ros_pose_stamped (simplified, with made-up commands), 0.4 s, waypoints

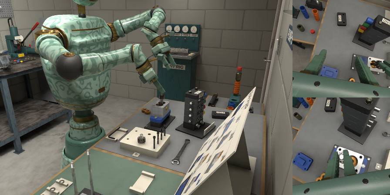R 535 -66 160, 50 31 -81, 53 -85 0, 11. L 517 98 236, 57 -1 -82, 0 -100 1, 67. Base. Camera 908 -1000 506, -41 84 -35, 90 43 0
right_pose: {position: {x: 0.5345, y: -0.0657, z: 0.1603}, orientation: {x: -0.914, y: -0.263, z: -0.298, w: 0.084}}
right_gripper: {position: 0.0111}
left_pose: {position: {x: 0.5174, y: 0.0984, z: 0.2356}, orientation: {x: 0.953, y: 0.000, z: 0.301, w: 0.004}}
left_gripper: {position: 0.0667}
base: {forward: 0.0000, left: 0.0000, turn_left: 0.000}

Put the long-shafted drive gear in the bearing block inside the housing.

right_pose: {position: {x: 0.5345, y: -0.0655, z: 0.1270}, orientation: {x: -0.914, y: -0.263, z: -0.298, w: 0.084}}
right_gripper: {position: 0.0000}
left_pose: {position: {x: 0.5173, y: 0.0985, z: 0.2356}, orientation: {x: 0.953, y: 0.000, z: 0.302, w: 0.004}}
base: {forward: -0.0001, left: -0.0001, turn_left: 0.001}
